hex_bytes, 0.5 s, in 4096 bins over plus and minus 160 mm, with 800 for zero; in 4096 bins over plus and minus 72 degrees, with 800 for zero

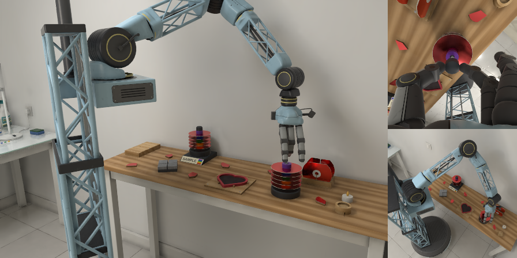R 352 414 1222, 0 100 0, -2 0 -100, 28, tips 0 -27 175, 30 94 176, 0 25 178, -30 95 177. Camera 1403, -1 25 97, 100 3 0

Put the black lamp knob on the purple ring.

81080B891800800800E88800800800800800800800800800800800800
